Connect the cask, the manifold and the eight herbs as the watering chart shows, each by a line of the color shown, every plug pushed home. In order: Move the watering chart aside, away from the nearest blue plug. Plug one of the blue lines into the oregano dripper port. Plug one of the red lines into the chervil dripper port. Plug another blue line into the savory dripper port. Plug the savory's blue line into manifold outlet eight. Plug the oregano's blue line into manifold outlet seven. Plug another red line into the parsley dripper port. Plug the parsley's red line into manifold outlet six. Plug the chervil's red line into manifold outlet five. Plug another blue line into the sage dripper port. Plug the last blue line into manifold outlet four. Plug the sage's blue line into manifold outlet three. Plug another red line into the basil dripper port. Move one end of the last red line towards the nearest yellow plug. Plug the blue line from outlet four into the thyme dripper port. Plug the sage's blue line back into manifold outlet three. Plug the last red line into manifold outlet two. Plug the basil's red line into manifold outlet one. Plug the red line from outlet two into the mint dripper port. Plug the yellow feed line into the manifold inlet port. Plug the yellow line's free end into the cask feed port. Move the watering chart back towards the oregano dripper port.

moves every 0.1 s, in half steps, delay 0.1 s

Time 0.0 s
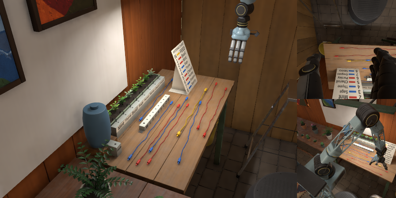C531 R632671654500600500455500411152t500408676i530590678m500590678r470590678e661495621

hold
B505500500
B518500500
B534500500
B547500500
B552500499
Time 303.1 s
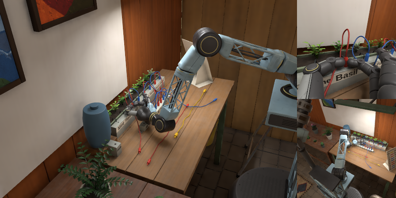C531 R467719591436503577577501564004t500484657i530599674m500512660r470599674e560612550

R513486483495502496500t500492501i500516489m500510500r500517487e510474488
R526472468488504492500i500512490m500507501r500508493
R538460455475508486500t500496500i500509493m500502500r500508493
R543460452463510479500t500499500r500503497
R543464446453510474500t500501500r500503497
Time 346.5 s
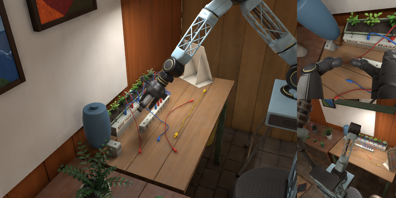C531 R480701550439577481518537591019t500478658i530615665m500520660r470622659e600566589

R509516490497502482500i500505496e483482403
R510518493499504483500i500505496e483490418
R512520493499508481500i500505496e483494416
R511520491501512482500i500505496
R509520490503516484500
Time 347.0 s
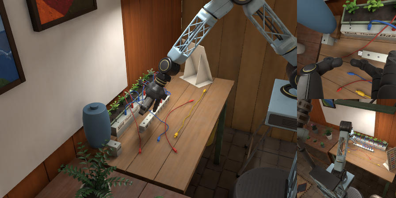C531 R483706548451585481528536589019t500478658i530622659m500520660r470622659e596562567

R510520493503516484500
R510522493503518484500i500502498
R509522492503522482500
R509520492503526482500
R509518492503526484500
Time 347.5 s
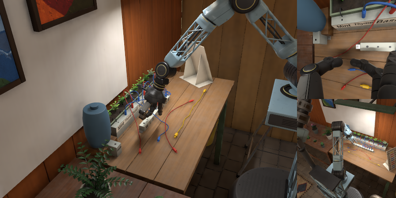C531 R486711546461591489547530583019t500478658i530623659m500520660r470622659e592563546

R510522493503530482500
R512524493504536480500
R514524487504540478500
R516524488502546478500
R522526490501550475500
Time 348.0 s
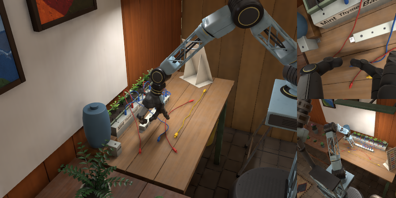C531 R490717544475597500574519564019t500478658i530623659m500520660r470622659e589570522

R524524488499554475500
R529520488497554476500
R533514489494554477500
R536512492492554479500
R538514492490554478500
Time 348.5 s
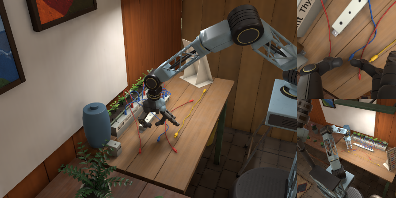C531 R497722541497600503598502521019t500478658i530623659m500520660r470622659e585582505

R536522492489550482500
R524534495491532489500
R513540498495514494500
R504528501
R502512501
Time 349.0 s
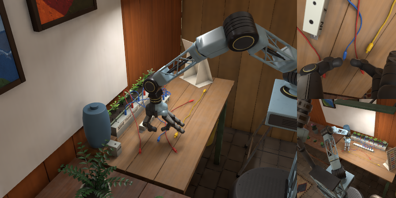C531 R504729540508600496599492491019t500478658i530623659m500520660r470622659e581587505

hold
hold
hold
hold
hold
R499526496500518500500
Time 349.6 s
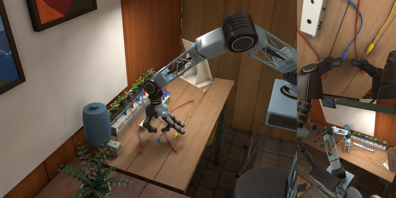C531 R504730540508600496599492492019t500478658i530623659m500520660r470622659e580588505

R500548492500534500500
R502554494502528501500
R501538498
R502526501
R500522500
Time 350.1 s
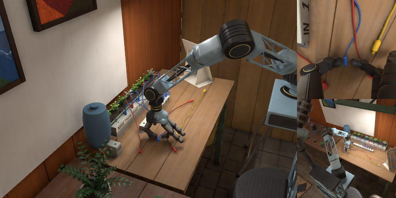C531 R504740539507600495597492475019t500478658i530623659m500520660r470622659e578594503

R500512500
hold
Rt500499501
hold
Rt500500501i500502498m500498500r500503498
Rt500504501m500495500
hold
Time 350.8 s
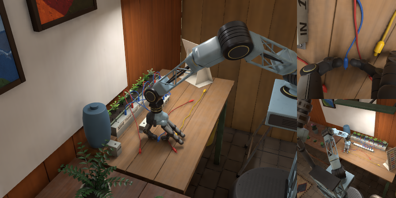C531 R504741539506600495597493475017t500478657i530623659m500519660r470623658e577595503

Rm500495500
Rt500503500m500495500
Rt500503500m500495500
Rt500500499i500502498m500497498
Rt500505497i500499501m500489493r500494505
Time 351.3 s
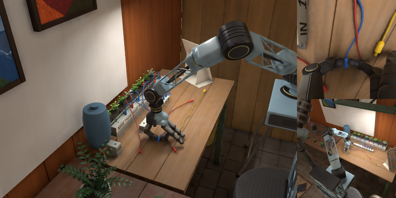C531 R504741539506600495597493475008t500482657i530622659m500514661r470625657e577595503

Rt500510494i500496504m500482488r500493506
Rt500512494i500492506m500481488r500492506
Rt500513494i500491507m500481489r500492506
Ri500492506m500481489r500492506
Ri500492505m500480488r500492505
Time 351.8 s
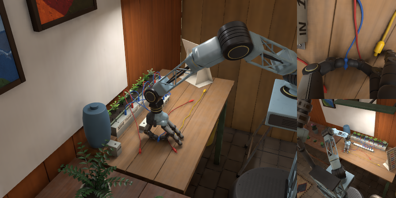C531 R504742539506600495597493475004t500484656i530613666m500512659r470615665e577596503

Rr500492505
Ri500495503r500492505
Ri500492505r500492505
Ri500492505r500492505
R499496502r500492504
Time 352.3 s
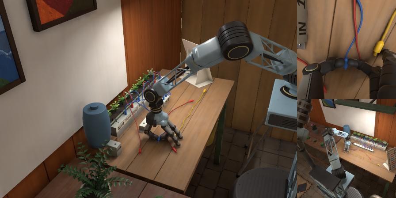C531 R504741539507600495597492475004t500484657i530608670m500512659r470605671e577596503

R499488502r500492504
R500478500
R500468500i500497502r500495502
R500460500
R499458502
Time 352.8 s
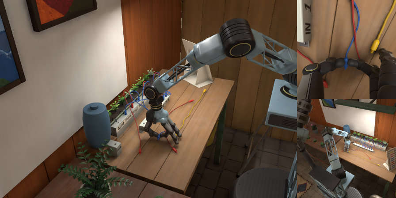C531 R504736539506600495597493475004t500484657i530601674m500512659r470596676e578593503

R500472500
Ri500501499
hold
hold
Ri500498501
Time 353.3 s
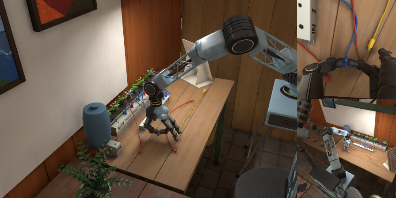C531 R504732539506600495597493476004t500484657i530601674m500512659r470595676e580590503

hold
hold
hold
R500472500503496505500
R501444502507490512500
R505426506510482528500
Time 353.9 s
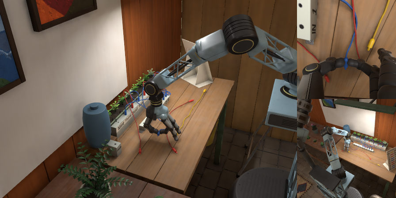C531 R504731539506600496597494476004t500484657i530600675m500512659r470595676e581588503

R507432510511478541500e580410497
R509440513512476545500e581410509
R512448516510476543500e570412537
R512460516508482536500
R510470515507488525500
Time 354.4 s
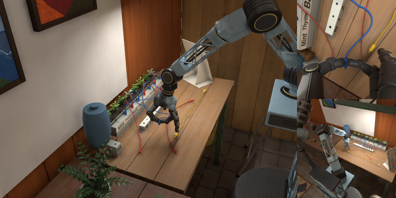C531 R505714541474596503596527496004t500484657i530599675m500512659r470595676e599567505

R506480508506492516500
R505484506506494514500
R506484508504496514500
R506482508504494514500
R506482508504494514500
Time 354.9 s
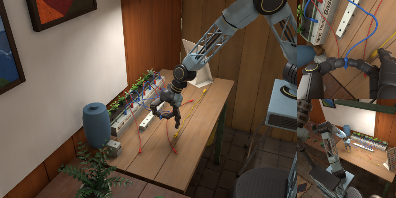C531 R506708544457590506590543505004t500484657i530599675m500512659r470595676e606556518

R509482513507496512500
R509476513509496513500
R511476512511496512500e520480568
R509474513511498514500e520484552
R511472514516500511500e524486511
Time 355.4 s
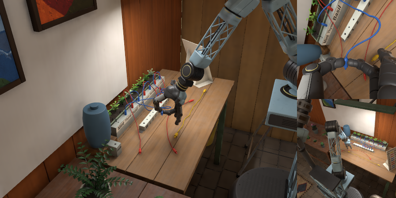C531 R508703547447584510585552512004t500484657i530599675m500512659r470595676e611549539

R511466518522504509500e526486476
R515466519527508506500e525488464
R517466522530510505500e523490465
R517468522533512501500e515496463
R517470520537514496500e506500464
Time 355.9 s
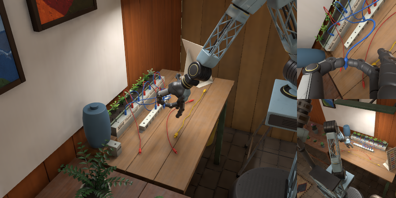C531 R511694552442576528581555520004t500484657i530599675m500512659r470595676e617546536

R517472520540516493500
R520472525547518489500
R522468525555520485500
R522468523557520483500
R522468525558518481500
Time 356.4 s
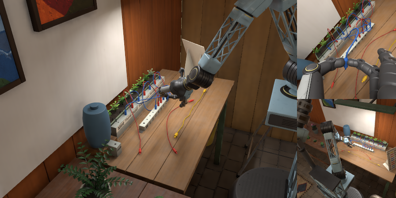C531 R516686559453564561588539527004t500484657i530599675m500511659r470595676e616548527

R521468527559516482500
R523466528559512482500
R524464530559508482500
R513478535555506485500
R476524531538506492500
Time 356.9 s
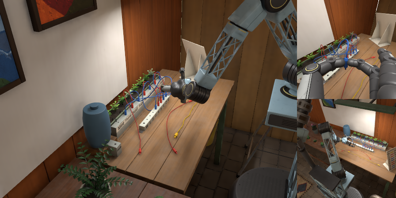C531 R523676566469532589595509530004t500484657i530599675m500511659r470595676e607557515

R450572523521506498500
R453600517514506502500e409610456
R466610515510504503500e416614459
R461610520508502502500
R445606532508502502500
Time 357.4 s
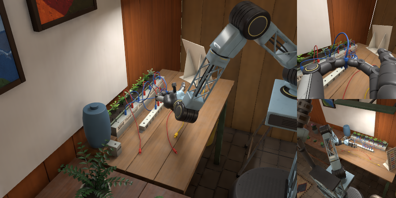C531 R515692572474514596597500526004t500484657i530599675m500511659r470595676e587580505

R436598546508504502500
R435590552508504502500
R446574557
R462560560502500501500
R478540554502498501500
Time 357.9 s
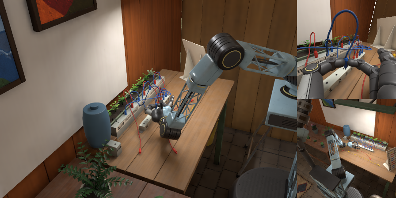C531 R501716584479507597598500521004t500484657i530599675m500511659r470595676e568609507

R486528542
R493514523
R498504508
hold
hold
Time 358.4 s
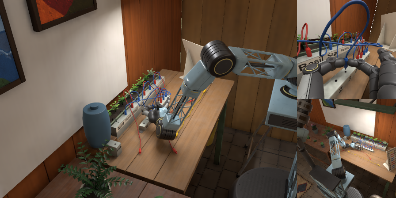C531 R497723592478505597598500522004t500484657i530599675m500511659r470595676e564616511

hold
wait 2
R501508502
R501516504
R501516504
R501510504
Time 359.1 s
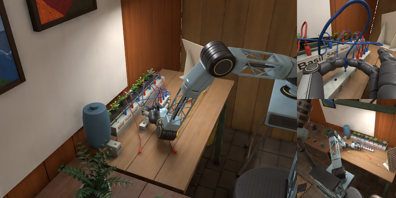C531 R497725593478506597598500522004t500484657i530599675m500511659r470595676e564617511

R501506504
R499508504
R499508502
R502508501
R502506499
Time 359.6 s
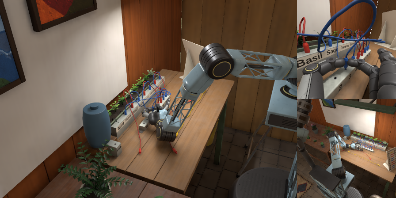C531 R497727593478506597598500522004t500484657i530599675m500511659r470595676e563620511

R501506498
hold
hold
hold
hold
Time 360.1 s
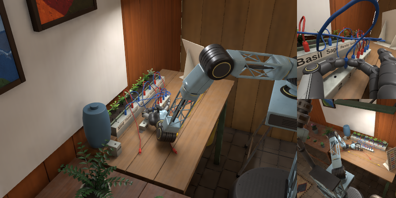C531 R497728593478506597598500522004t500484657i530599675m500511659r470595676e563620511

R500508500
R500512500
R500516500
R500516500
R500518500
R500520500
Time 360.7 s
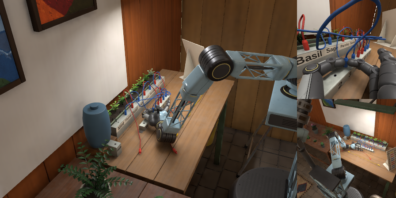C531 R497729593478505597598500522004t500484657i530599675m500511659r470595676e562622512

R500518500
Rt500513493i500499500m500478487
hold
hold
Ri500497501
